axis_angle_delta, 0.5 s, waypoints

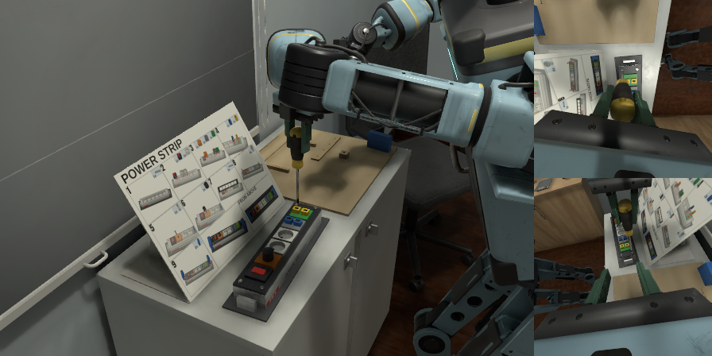R 359 -271 250, 21 76 -62, 96 -27 0, 46. L 431 -119 219, -1 0 -100, -86 52 1, 33. Base. Camera 270 922 753, 19 -84 -51, -98 -21 -2

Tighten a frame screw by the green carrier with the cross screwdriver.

right position: 0.0 0.0 0.0; rotation: -0.80 0.53 -0.27 0.5
left position: 0.2 0.1 0.0; rotation: 0.00 0.00 1.00 60.8; gripper: 0.0
base: 0.0 0.0 0.0
